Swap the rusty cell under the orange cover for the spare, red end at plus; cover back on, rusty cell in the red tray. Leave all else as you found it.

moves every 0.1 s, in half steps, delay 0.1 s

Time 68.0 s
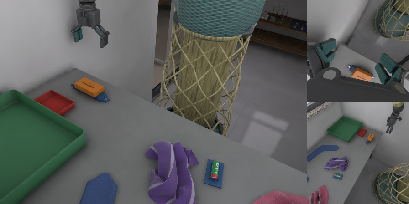C539 R439623501500600499595500468112e468461449

hold
R501502487497502501500
R503506464492506505500
R502512438491510507500
R505516419490510505500
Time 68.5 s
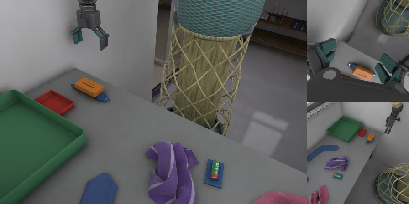C539 R439624495498600496594501465112e469461448

R505518410490510505500e541508475
R505520407489510507500
R506520405487510506500
R506518405488510504500
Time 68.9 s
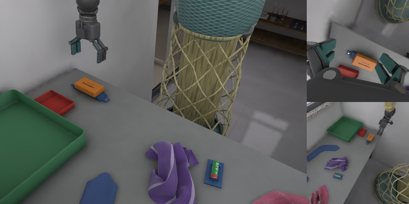C539 R440628475493599489591502458112e478463443

R504518409488510504500e537512478
R504518412488510504500e539518474
R505516421488508504500
R503512441488508504500
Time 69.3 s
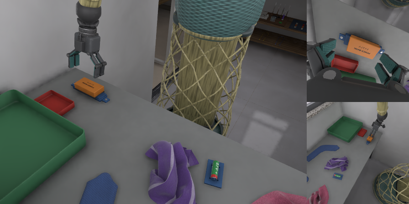C539 R441632455488597481587501451112e486465438

R502506466491508504500
R500502488
R501500498497500501500
hold
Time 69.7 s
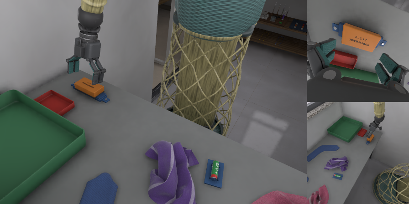C539 R442633449486596477585500447112e490468436

hold
hold
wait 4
R507518516500502500500
R515536530
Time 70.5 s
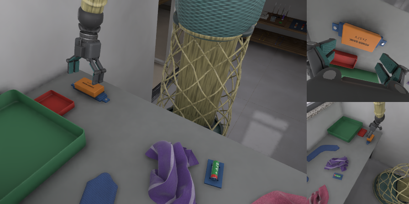C539 R442633449486596476585500448112e490468435

R512544523500502500500
R503544507
R500538500e502546478
R502528501
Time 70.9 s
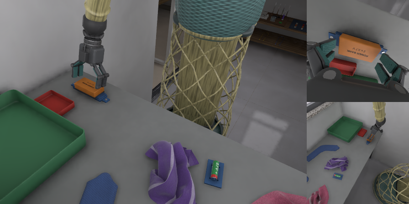C539 R443642453485596476584500446112e490479430

R502518501
R501510498
hold
R500502500
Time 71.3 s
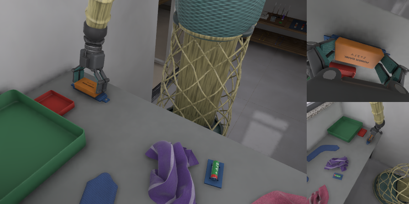C539 R444647453485596476584500446112e490485427

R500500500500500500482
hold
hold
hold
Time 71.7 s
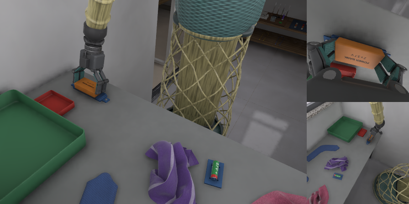C539 R443647453485596477584500446108e491485427

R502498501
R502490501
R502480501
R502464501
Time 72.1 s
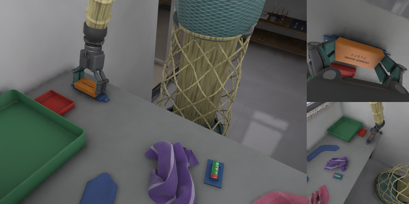C539 R443647453485596477584500446107e491485427

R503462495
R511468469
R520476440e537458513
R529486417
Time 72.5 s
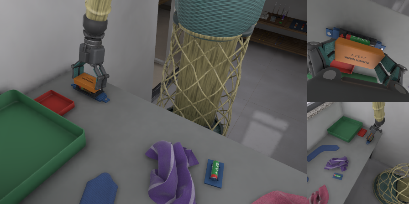C539 R445639449485596476584500446108e492476431

R534494404
R534508401
R531524409
R524544433
